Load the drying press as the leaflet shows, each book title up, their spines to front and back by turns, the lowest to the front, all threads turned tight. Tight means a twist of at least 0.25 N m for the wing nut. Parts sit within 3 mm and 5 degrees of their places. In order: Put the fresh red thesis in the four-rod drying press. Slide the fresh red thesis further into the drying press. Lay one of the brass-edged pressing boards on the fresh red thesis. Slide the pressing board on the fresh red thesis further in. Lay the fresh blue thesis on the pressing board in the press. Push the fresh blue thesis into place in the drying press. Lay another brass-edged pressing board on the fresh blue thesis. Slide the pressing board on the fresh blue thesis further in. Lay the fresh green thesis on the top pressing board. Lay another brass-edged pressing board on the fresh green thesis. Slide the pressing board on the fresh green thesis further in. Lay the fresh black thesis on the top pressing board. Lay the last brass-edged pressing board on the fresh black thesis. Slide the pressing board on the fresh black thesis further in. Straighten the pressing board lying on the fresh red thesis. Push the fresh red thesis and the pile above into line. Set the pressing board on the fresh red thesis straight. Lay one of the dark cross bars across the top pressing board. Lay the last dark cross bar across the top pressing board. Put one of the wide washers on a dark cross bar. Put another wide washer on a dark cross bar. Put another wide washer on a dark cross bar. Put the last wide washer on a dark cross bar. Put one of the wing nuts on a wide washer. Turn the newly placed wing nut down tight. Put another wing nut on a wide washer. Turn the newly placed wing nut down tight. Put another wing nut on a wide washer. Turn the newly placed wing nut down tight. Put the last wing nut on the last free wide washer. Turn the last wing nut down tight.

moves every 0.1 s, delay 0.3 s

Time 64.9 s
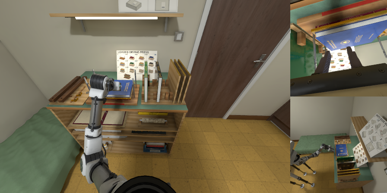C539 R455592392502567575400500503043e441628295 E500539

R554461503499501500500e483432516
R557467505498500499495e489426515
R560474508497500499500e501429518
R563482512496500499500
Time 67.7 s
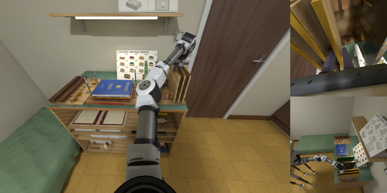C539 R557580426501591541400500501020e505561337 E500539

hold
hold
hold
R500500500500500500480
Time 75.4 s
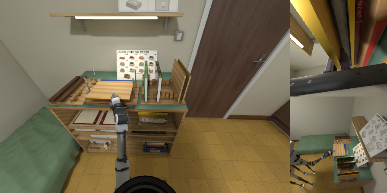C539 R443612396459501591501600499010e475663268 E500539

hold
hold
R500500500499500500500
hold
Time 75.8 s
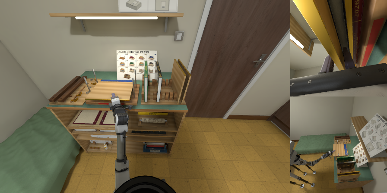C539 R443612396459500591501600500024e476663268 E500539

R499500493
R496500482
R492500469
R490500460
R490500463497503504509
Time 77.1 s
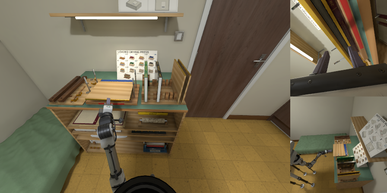C539 R439612377478510597467593483055e478666258 E500539

R498501499484517525500
R498502502484517525500
R498503504484516525500
R499503505483516525500
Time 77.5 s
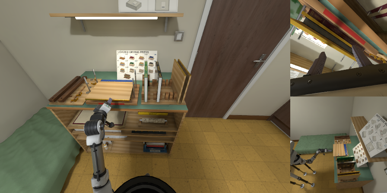C539 R438613376494527596432569476070e459658256 E500539

R498502505483517525500e456457508
R497502504485516524500e463458509
R497502504487514521500e471463509
R499502506489510516500
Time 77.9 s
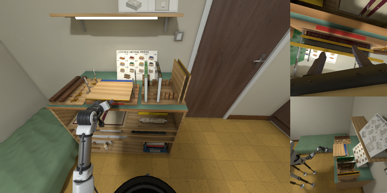C539 R437614377502548588408535483070e440645258 E500539

R499501509493507510500
R500500511497503505500
R500500512
R500500514
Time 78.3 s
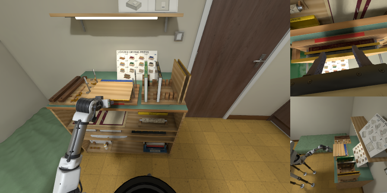C539 R436614379502565576400504498070e427630262 E500539

R500500519
R500500522500500500500
R501500523
R500500521
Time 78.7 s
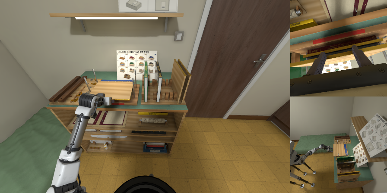C539 R436614384501567574400500501070e426626266 E500539

R499501518501501500500
R499501513
hold
hold
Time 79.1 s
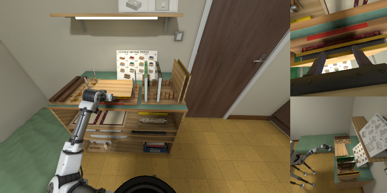C539 R436614392501567574400500502070e426623273 E500539

hold
R500500502
R500500503
R500500503
R500500503e498496501
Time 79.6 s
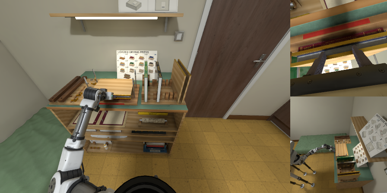C539 R436614395502567575400500502070e426622275 E500539

hold
R500499500
R500491493
R502480486500500500494
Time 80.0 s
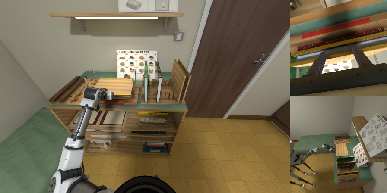C539 R436614396502567575400500502070e426622276 E500539

R513467483
R528459485500500500486e492479507
R544456492
R552456498500500500491
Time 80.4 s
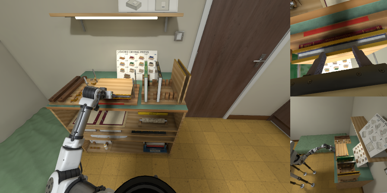C539 R436611394501567575400500502070e425620274 E500539

R557458502
R557458503500500500492e506464538
R557460505499500499500e509460539
R557461508498500499496e516456544
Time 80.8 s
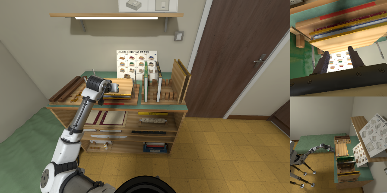C539 R452594390501567575400500502047e423611281 E500539

R557466517495500500500e525454549
R556471526492499500500e536452553
R552479536488499500500e544453552
R546487543485499500500
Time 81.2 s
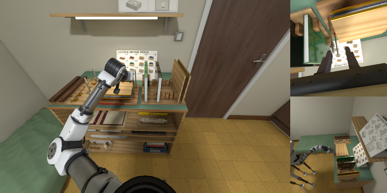C539 R475577392502568574400500502035e427595297 E500539

R534499548482500500500
R523506549482500500497
R511512540484500501497
R505511528488500501500
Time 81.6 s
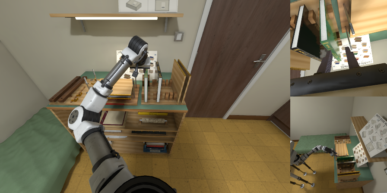C539 R496568405501579562400500501035e444576318 E500539

R499508514
hold
R497502501500500500500
hold
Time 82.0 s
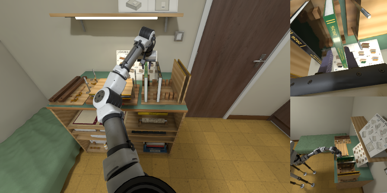C539 R503571421500591542400500501032e465566330 E500539

hold
hold
hold
hold
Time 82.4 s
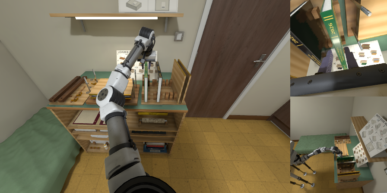C539 R503572423500591541400500501032e466565330 E500539

hold
R500501500
hold
R500501500
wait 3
R500511504
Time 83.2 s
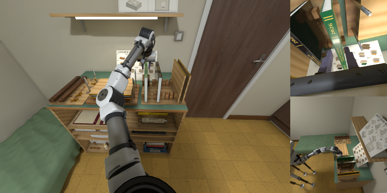C539 R502573423500591541400500501032e466566330 E500539

R500522509501500499500e497512500
R500531512e497515501
R499531513
R500529512
R500525510
R500515506
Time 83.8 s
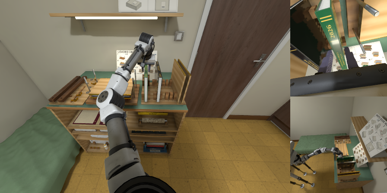C539 R502580425501591541400501501032e465569331 E500539

hold
hold
R500500499500500500468
hold
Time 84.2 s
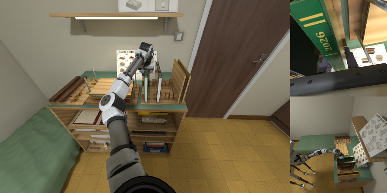C539 R502590429501591541400501501032e466575331 E500539

hold
hold
hold
hold
hold
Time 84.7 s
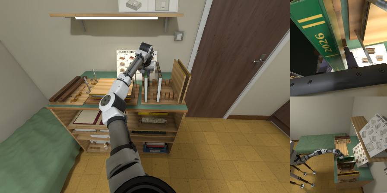C539 R502590429501591542400501501025e466575331 E500539

hold
R500488497
R500474493
R500452487
R500437482e500466496
R499428477505500500500e495465492
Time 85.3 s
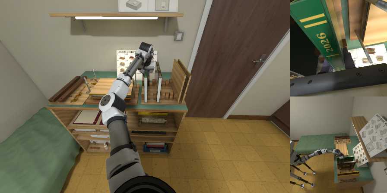C539 R502589428502592540400501501024e466574331 E500539

R499428474506500500500e493467490
R499431469508500500500e485469485
R500434466510500500500e479467480
R499436463511500500500e478470478
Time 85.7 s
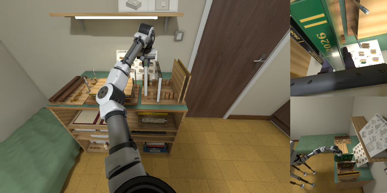C539 R502565421501591541400501501024e467562330 E500539

R499436463511500500500e483472479
R497437463512498498500e485477481
R492440465514496496500e481482479
R478457472516489490500
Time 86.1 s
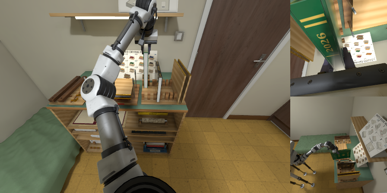C539 R502540407501586551400501501024e461550323 E500539

R465478482518482485500
R456497493518478480500
R454506499518478479500
R455510501518478479500e464544483
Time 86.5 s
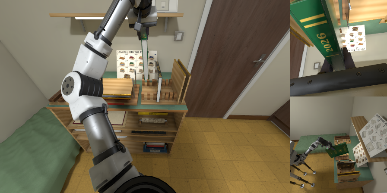C539 R497520395502576565401510491024e453542316 E500539

R456513501517478479500e469545483
R458518504517478479500e475548485
R459526509517478479500e480552486
R462534514517478480500
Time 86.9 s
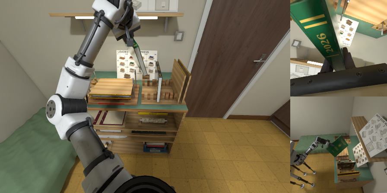C539 R478524394497558581416542467024e438557309 E500539

R464540517517479480500
R467545521517479480500e505568498
R469550524517479480500e512569499
R471554525517480481500e516565497
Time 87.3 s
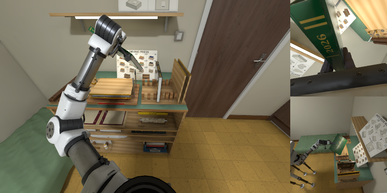C539 R462536399484542589446572456024e430577304 E500539

R473556523516481482500e518560494
R477558518513485485500e519556491
R484560513510489490500e519552487
R492556508507494495500e516546483
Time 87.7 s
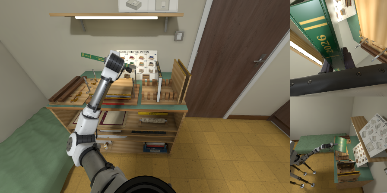C539 R449558409466529589482591463024e434603304 E500539

R497548503e513537482
R499535500503500500500e509528483
R500524499e507520487
R501511499e504512492
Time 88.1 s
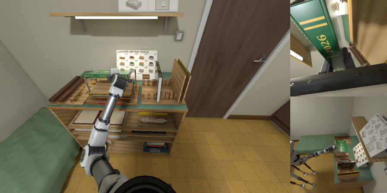C539 R443583414456526586501596471024e442623299 E500539

hold
hold
hold
hold
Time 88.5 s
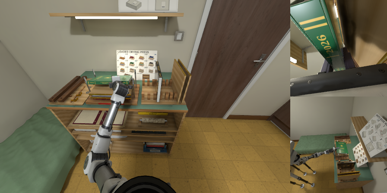C539 R443593414457527586501596471024e444631295 E500539

R500496499504500502500
R500494499
hold
hold
R501496499504500502500
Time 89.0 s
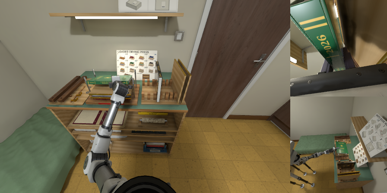C539 R443593414457527586501596471024e444631295 E500539

hold
R500496499
R500499499
R500503498504501502500
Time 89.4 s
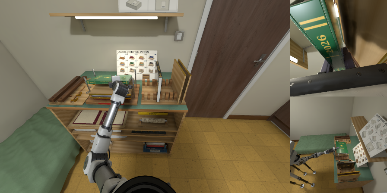C539 R443592414457526586501596472024e444631295 E500539

R501507498
R501506499
R501504500500500500526
hold
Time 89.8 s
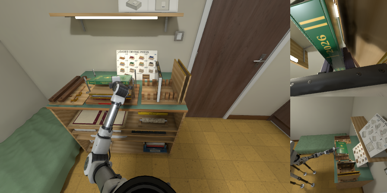C539 R443594414457525587500596473024e445633294 E500539

hold
hold
hold
hold
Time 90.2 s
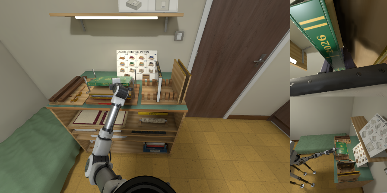C539 R443596414457526587500596471024e446634293 E500539

hold
hold
hold
hold
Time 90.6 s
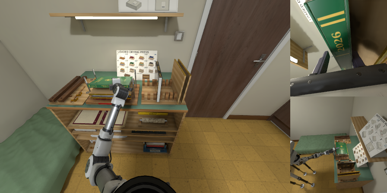C539 R443596414457524587500596473051e446635293 E500539

R500502498493500500500
R500505497486500500500e490482508
R500506495481500500500e488475513
R500507492480500500500e489475513
R499507487484500500500
